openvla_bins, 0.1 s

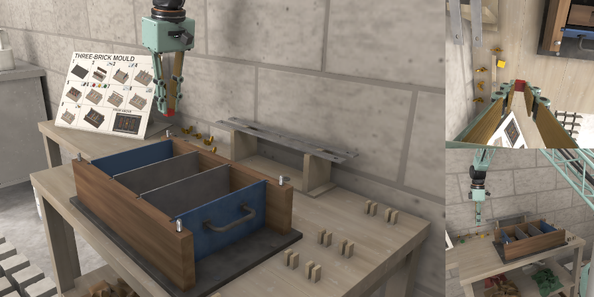R -158 -130 1141, -7 88 47, -78 25 -58, 24. Base. Camera 448, -2 -94 -35

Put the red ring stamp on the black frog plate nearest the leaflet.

127 133 110 129 127 127 23 128 128 128
